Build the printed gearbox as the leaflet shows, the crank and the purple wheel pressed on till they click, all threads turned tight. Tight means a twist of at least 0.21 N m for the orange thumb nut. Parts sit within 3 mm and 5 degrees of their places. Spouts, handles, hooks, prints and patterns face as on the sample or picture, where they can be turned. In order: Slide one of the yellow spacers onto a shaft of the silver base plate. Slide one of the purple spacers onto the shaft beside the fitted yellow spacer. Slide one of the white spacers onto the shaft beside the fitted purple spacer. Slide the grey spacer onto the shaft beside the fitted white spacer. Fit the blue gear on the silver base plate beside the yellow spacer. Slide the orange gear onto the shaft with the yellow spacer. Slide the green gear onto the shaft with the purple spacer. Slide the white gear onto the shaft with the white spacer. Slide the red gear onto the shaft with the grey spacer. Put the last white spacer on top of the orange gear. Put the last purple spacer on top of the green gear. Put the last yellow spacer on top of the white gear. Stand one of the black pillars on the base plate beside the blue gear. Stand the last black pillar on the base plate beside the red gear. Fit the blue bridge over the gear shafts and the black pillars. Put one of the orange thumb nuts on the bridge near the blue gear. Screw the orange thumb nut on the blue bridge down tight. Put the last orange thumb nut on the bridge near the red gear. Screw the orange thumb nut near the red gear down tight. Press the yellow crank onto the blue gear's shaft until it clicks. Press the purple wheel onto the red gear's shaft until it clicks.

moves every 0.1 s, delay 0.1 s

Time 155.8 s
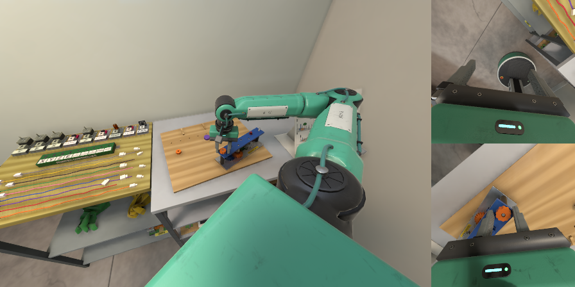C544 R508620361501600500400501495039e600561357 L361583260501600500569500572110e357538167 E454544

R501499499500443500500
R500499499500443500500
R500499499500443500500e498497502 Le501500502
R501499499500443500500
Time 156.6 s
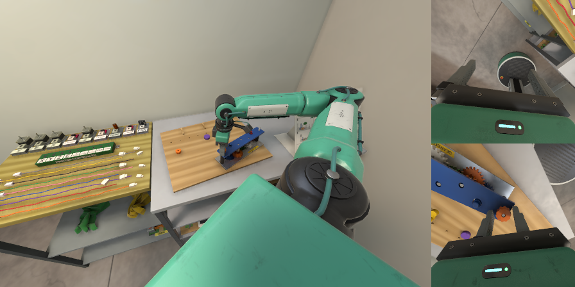C544 R508619361501600500480500402039e600559357 L361582260501600500569500572110e357537167 E454544

hold
hold
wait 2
R501499499500514500500
R501499499500537500500
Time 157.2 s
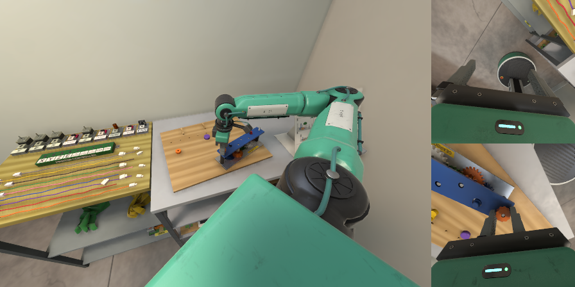C544 R508619361501600500478500402029e600559357 L361582260501600500569500572110e357537167 E454544

R501499499500552500500
R501499500500557500500
R501499500500557500500
R501499500500557499500
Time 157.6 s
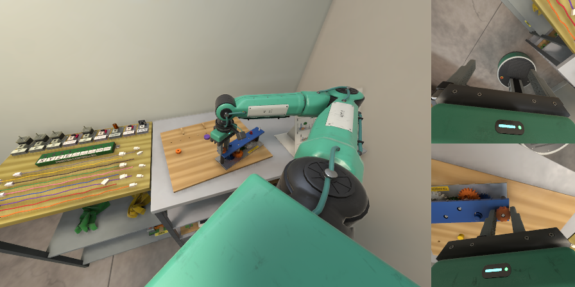C544 R508620361501600499418500443029e601560357 L361582260501600500569500572110e357537167 E454544

R501499500500557499500
R501499500500558500500
R501499500500557499500
R501499500500557499500
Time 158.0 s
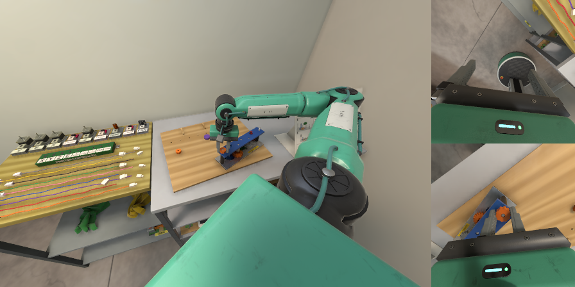C544 R508620361500600499401500512029e601560357 L361582260501600500569500572110e357537167 E454544

R502499500500557499500
R502499500500558499500
R502499500500557499500e498497501 Le500500503
R502499500500557499500
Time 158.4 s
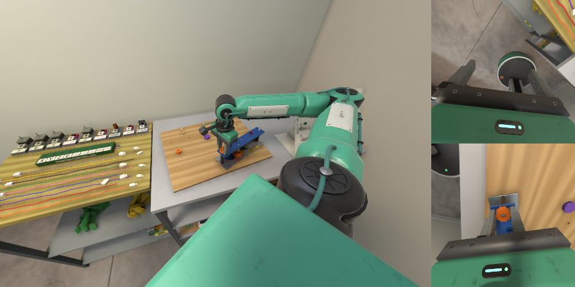C544 R508620361500600500451500587029e601560357 L361582260501600500569500572110e357537167 E454544

R502499500500557499500
R502499499500558499500
R502499499499557499500
R502499499499557499500
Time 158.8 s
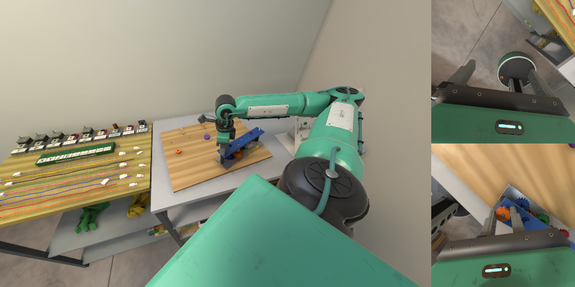C544 R508620361500600500532500595029e601560357 L361582260501600500569500572110e357537167 E454544

R502499499500557500500
R502499499500557500500
R502499499499557500500
R502499498500558500500
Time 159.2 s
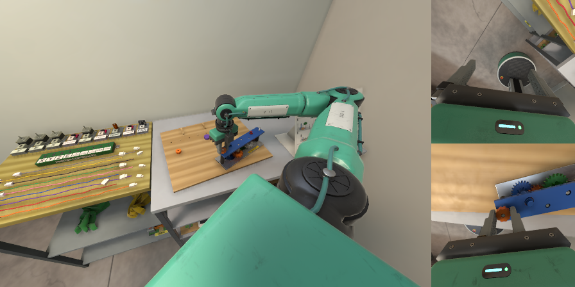C544 R508620361500600500592499540029e601560357 L361582260501600500569500572110e357537167 E454544

R502499498500557500500
R502499498499557500500
R501499498500557500500
R501499498500557500500e497497502 Le500500501
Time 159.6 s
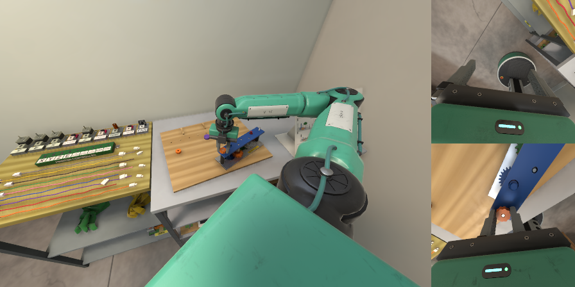C544 R508620361501600500595500468029e601560357 L361582260501600500569500572110e357537167 E454544

R501499499500557500500
R501499499500557500500
R501499499500543500500
R501499499500521500500
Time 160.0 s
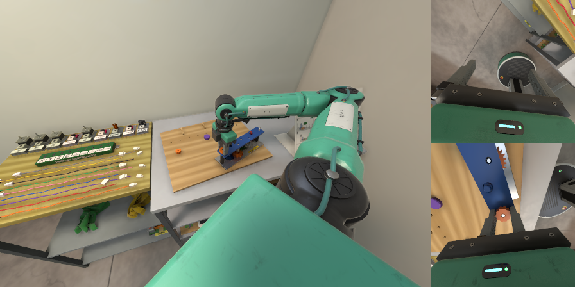C544 R508620361501600500540500408029e601559357 L361582260501600500569500572110e357537167 E454544

hold
hold
R501499499500499500510
hold
